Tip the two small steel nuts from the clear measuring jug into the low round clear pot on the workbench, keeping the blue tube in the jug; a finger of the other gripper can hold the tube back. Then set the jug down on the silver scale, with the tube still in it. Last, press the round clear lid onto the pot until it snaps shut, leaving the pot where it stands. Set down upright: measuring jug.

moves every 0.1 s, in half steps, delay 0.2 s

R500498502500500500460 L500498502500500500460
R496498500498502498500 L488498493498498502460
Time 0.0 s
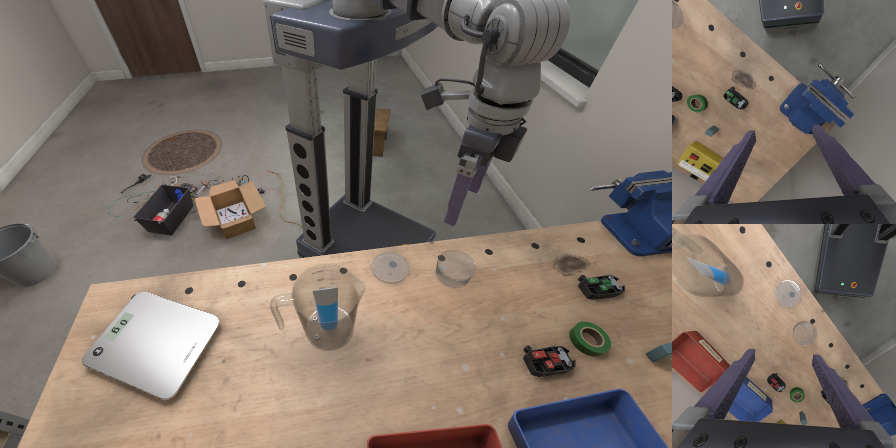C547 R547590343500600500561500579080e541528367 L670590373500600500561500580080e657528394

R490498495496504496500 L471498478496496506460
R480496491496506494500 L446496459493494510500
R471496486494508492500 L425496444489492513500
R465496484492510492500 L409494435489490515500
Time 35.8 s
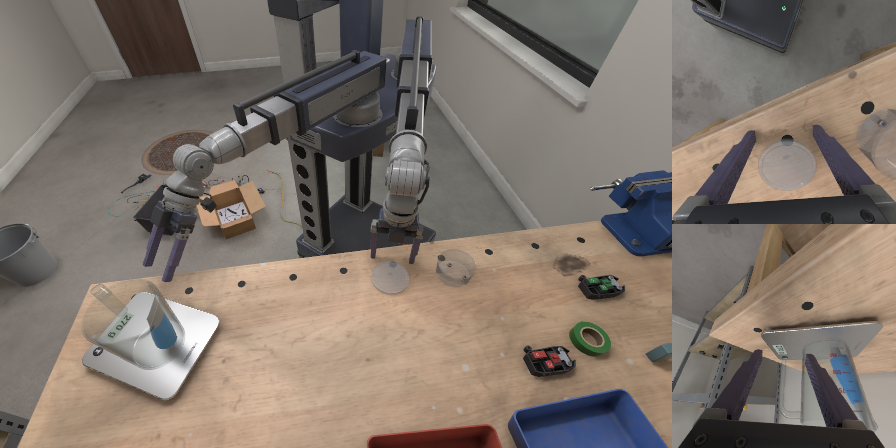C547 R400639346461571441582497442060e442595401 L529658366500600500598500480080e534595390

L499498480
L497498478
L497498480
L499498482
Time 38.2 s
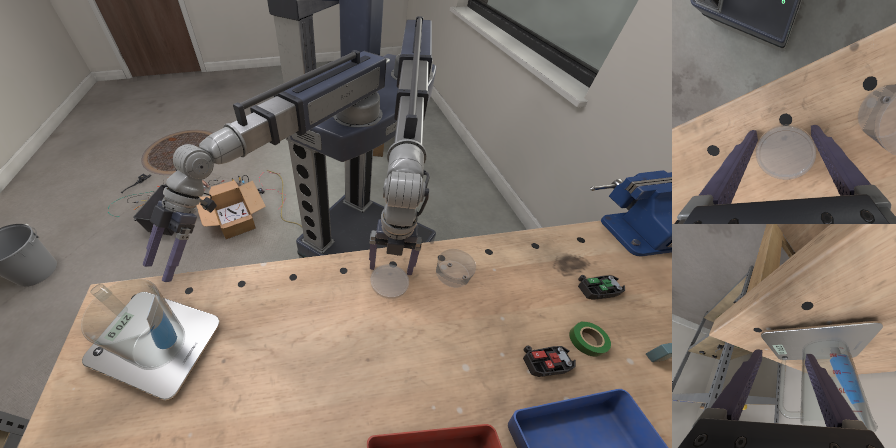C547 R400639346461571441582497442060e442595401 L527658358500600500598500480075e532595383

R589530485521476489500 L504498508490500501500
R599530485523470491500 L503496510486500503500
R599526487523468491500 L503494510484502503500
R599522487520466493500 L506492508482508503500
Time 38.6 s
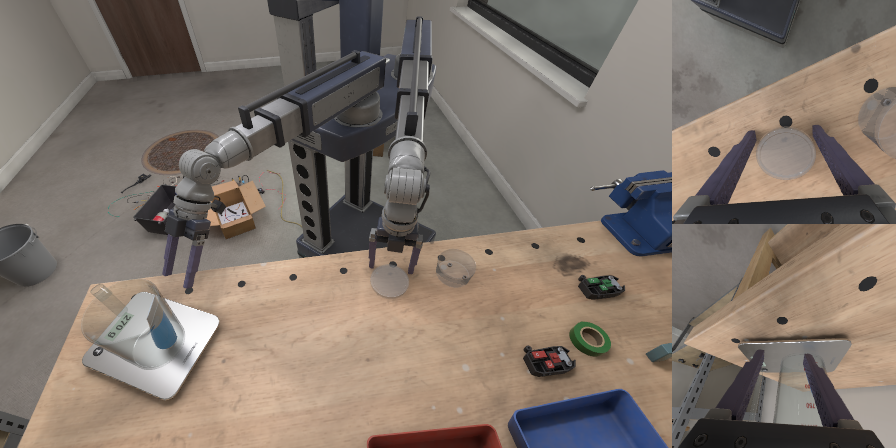C547 R415645343474580446589498454050e448595395 L527658359499600495598500480080e533595388

R597518487518464495500 L508492504484514503500
R593514489516464497500 L510494501486520503500
R587512493514464497500 L512494499490524503500
R584510495512464499500 L512496499494530502500
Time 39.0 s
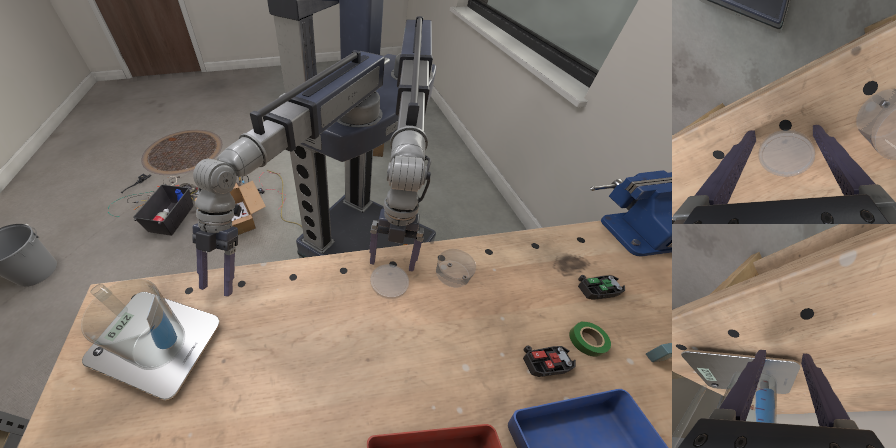C547 R435650340490588453597499477050e456595389 L528657360496599484596500474080e536595396

R582506494512462499500 L512496497498532502500
R578506496510462501500 L512498495500534502500
R574504498508462500500 L514498493500536500500
R572502500508462500500 L514498493500538500500
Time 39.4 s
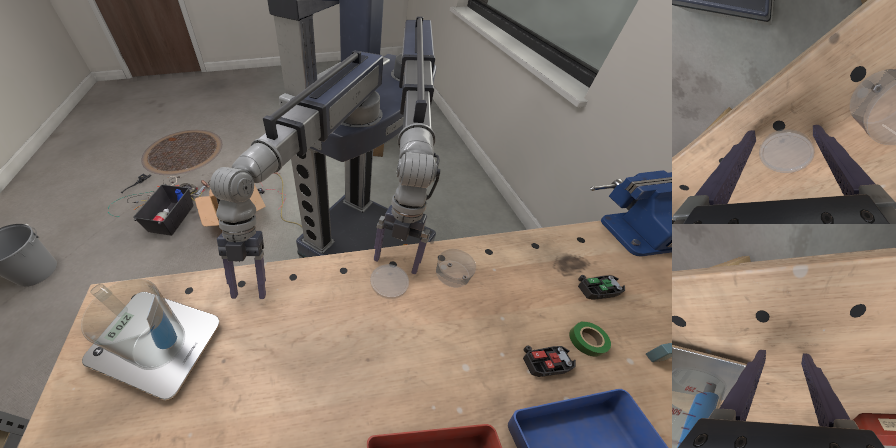C547 R452653338502592460600499503050e464595384 L530656360490598482589500454080e541595395

R570502500508462502500 L512496493500538500500
R566502502506462502500 L510496493500536500500
R566502504506462502500 L512498493500536500500
R560500507506462502500 L510498493500536500500
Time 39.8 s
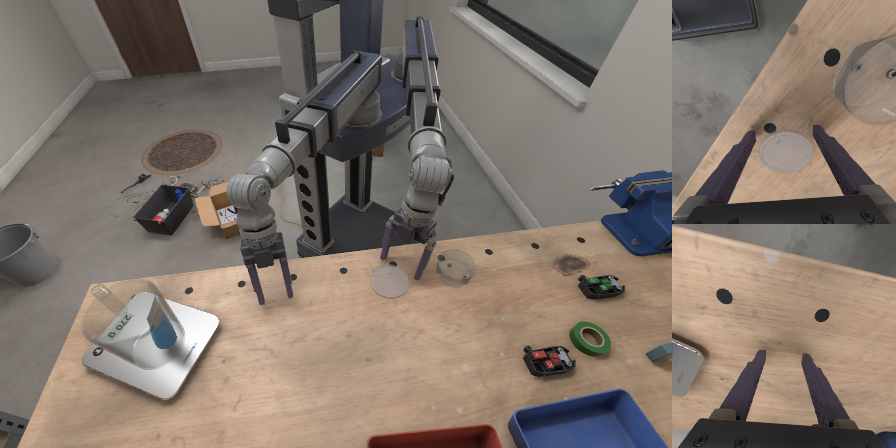C547 R466654337510594467595500530050e471595380 L533656358486598485573500432080e545595392

R558500507504462502500 L509498490500534500500
R556500507504462502500 L507498490500532500500
R556500509504462502500 L509498490500530500500
R554500509502460502500 L508498492500530500500
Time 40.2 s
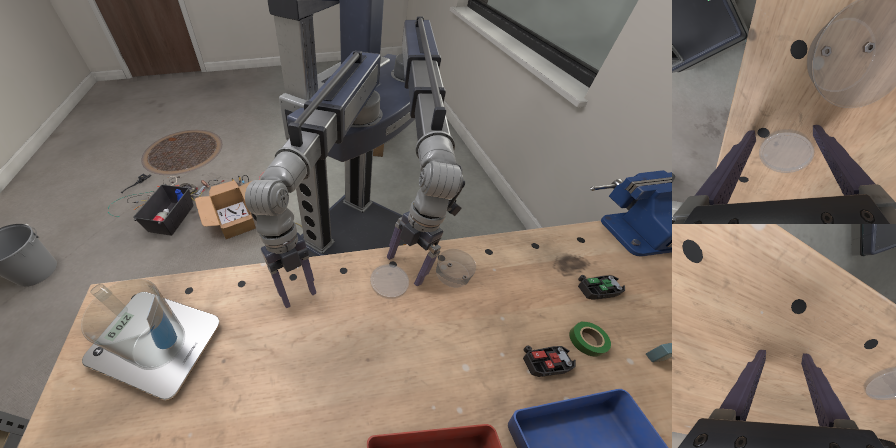C547 R478655338517595474584500555050e478595377 L534656356483598489554500416080e548595387

R549500511502462502500 L506498492500528500500
R547498513502462502500 L504498492500524500500
R545498514504462502500 L504496492500522500500
R543498514502462502500 L504496494500520502500
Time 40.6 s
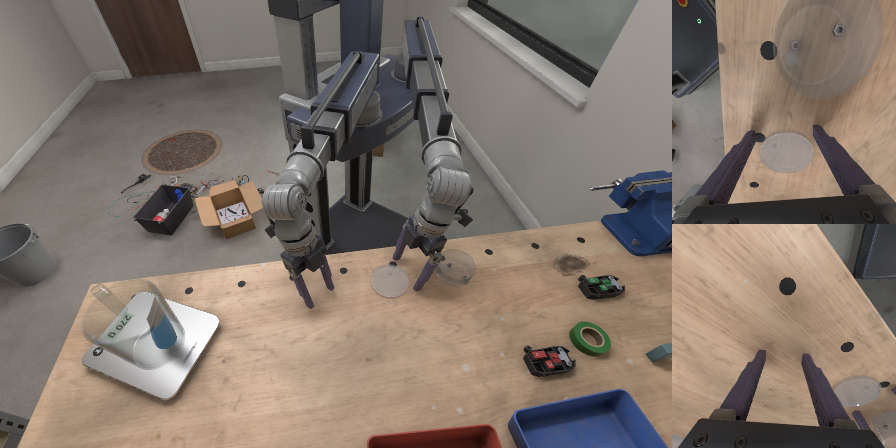C547 R489655340521596482565500576050e484595375 L535656354481598493535500406080e550595383

R541498514502462504500 L502496496500518502500
R541500514502462504500 L502498496500516500500
R537500514502462502500 L502498496500514500500
R535498514500460502500 L502498496500512500500
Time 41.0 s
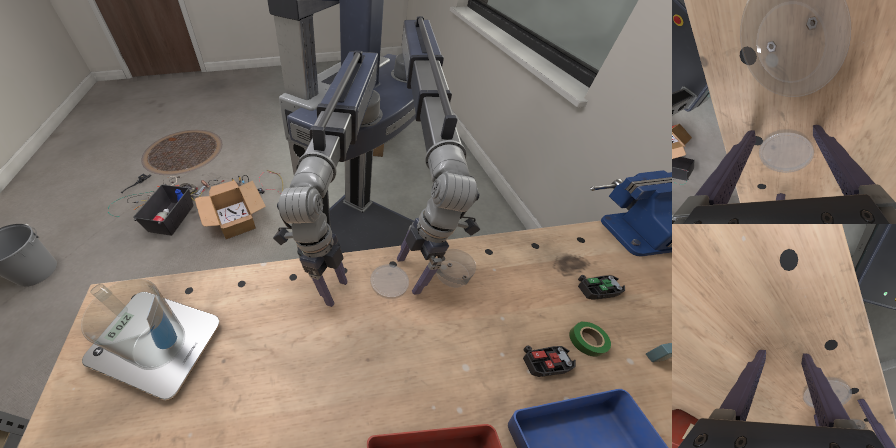C547 R498656342523597489542500591050e490595373 L536656352480598496522501402080e551595380

R533498514500462502500 L502498498500508500500
R531498516500462504500
R529498516502462504500 L500496502500502500500
R525498513500466502500 L500496502500502500500
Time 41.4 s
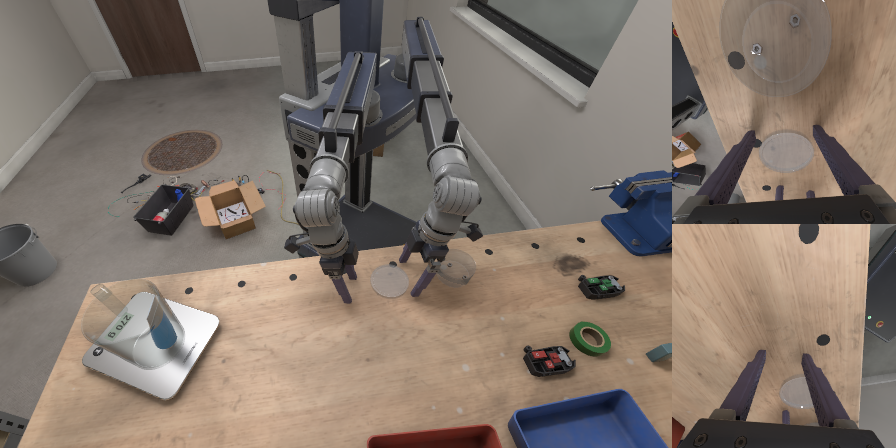C547 R505656345523597496516500599050e496595372 L536656351480598498514501401080e551595378

R522498509500472502500
R516498509500478502500 L502498500
R512498507500482500500
R508496504500490500500
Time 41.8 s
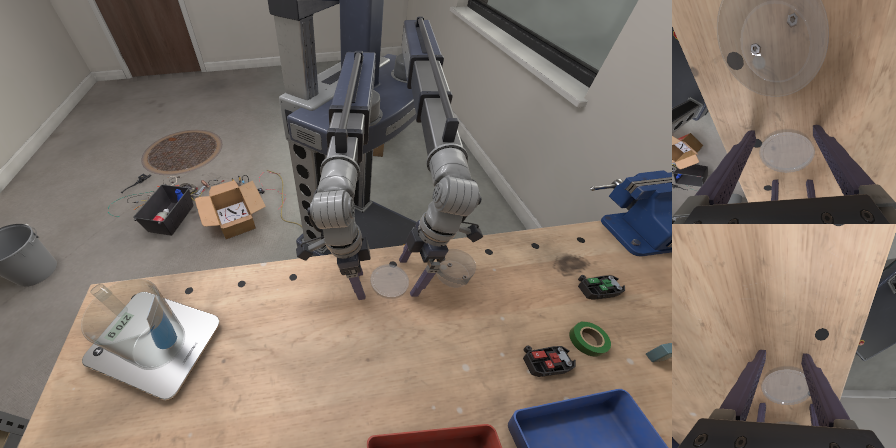C547 R509656347521598501493500600050e500595371 L536656352480598498513501401080e551595378

hold
hold
hold
R504500502500500504500 L500500502500500496500
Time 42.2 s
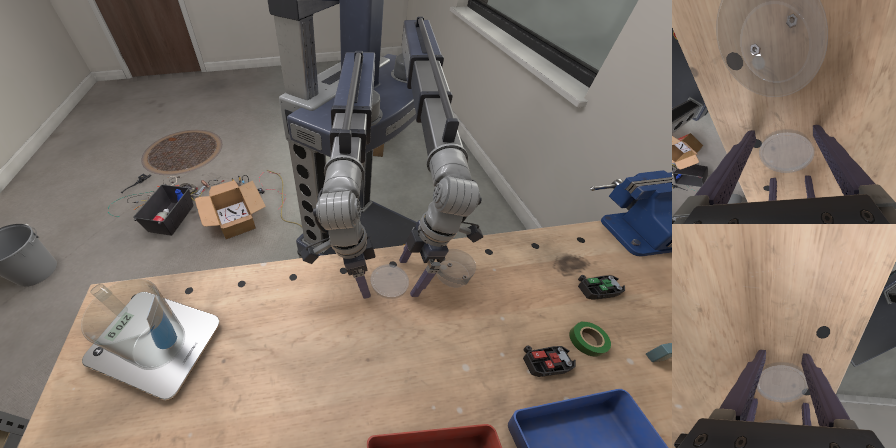C547 R511656348521598503486500599050e501595371 L536656351480598498513501401080e551595378

R510502503497500510500 L498502500501500490500
R514502503497500514500 L496502500501500488500
R516500503497500514500 L496500500501500488500
R516498503497500510500 L494500502501500488500
R514498503500500508500 L494498500501500490500
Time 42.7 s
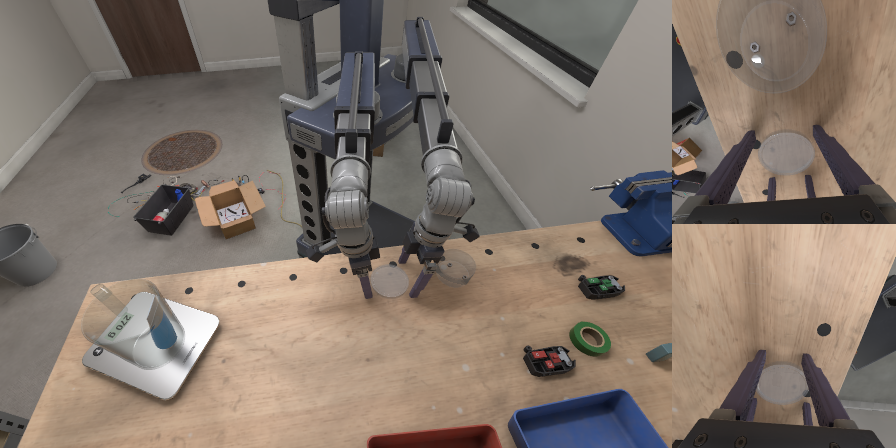C547 R512657348514599502486500599050e507595372 L535657351486599498513500401080e546595377

R508498502 L496498500
R506498502500500502500 L498498500
hold
hold
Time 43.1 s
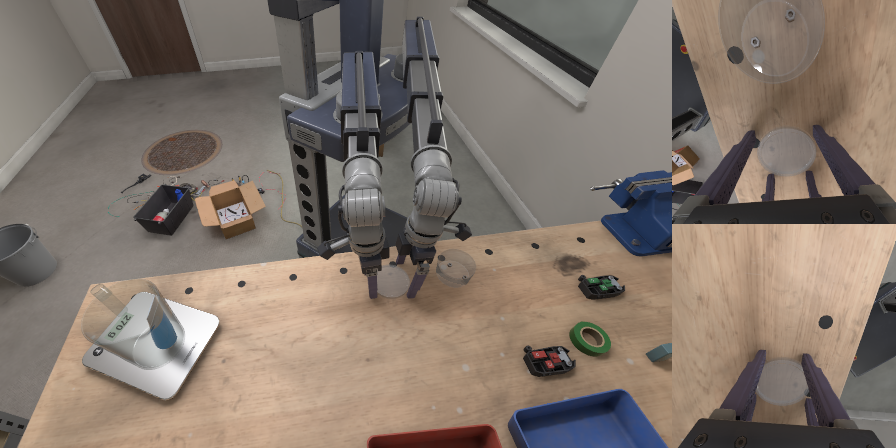C547 R514657348509600501486500599050e510595372 L534657351491600499513500401080e543595377

L502498502500500500497
hold
hold
hold
L500498502500500500497
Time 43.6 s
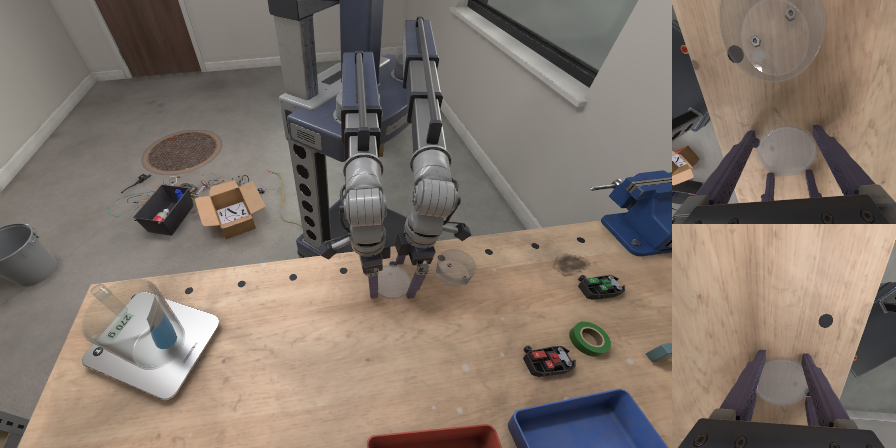C547 R515657348509600501486500599050e510595373 L534657351492600499513500401077e543595377

hold
L500496502500500502497
R504496500
L500498502502502500497
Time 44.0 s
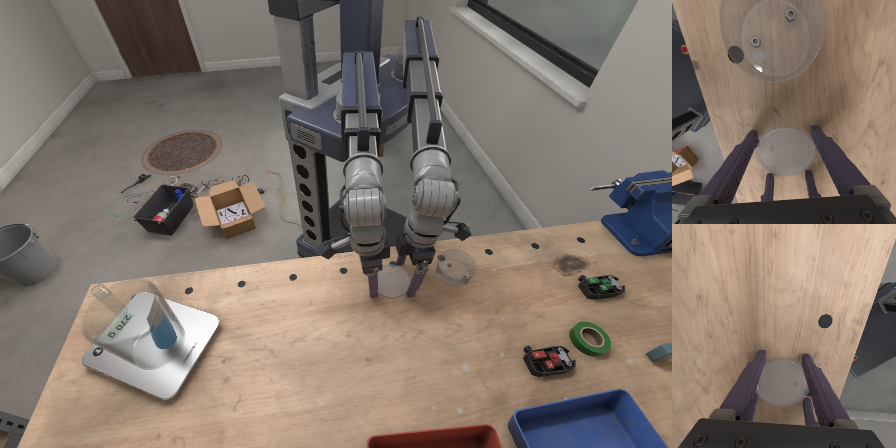C547 R514657348509600501486500599050e510595373 L534657351492600499514500401074e543595377

hold
L498498502500500500497
L498498502500500502500
L498498502500502502497
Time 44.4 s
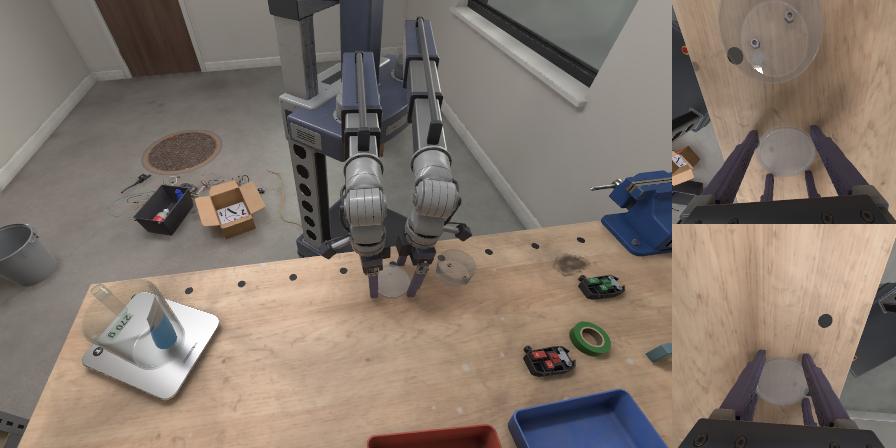C547 R515657348509600501486500599050e510595372 L534657351492600499513500401073e543595377

hold
L498498504500500500497
hold
hold
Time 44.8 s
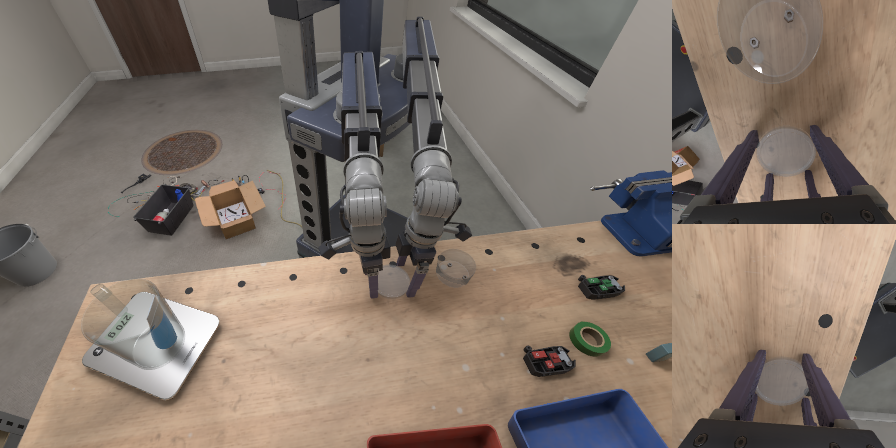C547 R515657348509600501486500599050e510595372 L534657351492600499513500401072e543595377

hold
R504492500 L498492502
R504480500e500482500 L498480502500502502497e500482498
R504462500e500466500 L498462502e500466498
R504448500e498456500 L498448504e500456498
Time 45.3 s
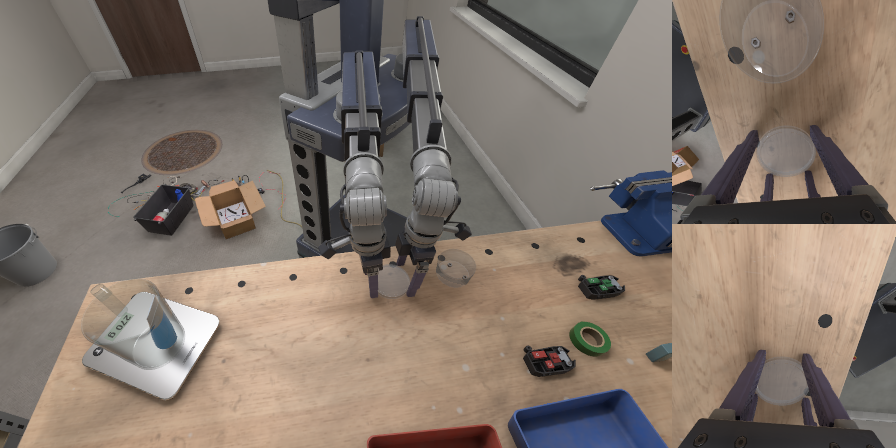C547 R515656348509600501486500599050e510594373 L534656351492600499514500401072e543594377

R504442500e498452500 L498442504e500452498
R502446500e498454500 L498446502e500454498
R502456500e500458500 L498456502e498458496
R504474500e500476500 L498474502e498476498
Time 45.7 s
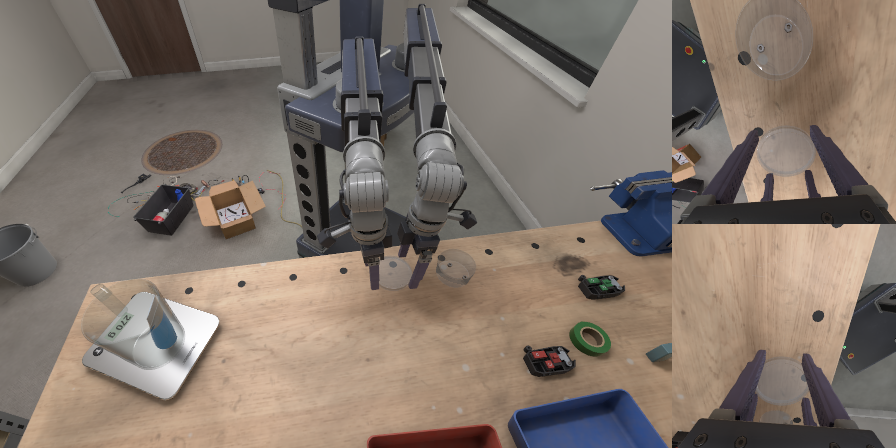C547 R515646348509600502486500599050e510584372 L534646351491600498514500401072e543584377

hold
R504498500 L498498502502500502497
L498498504
hold
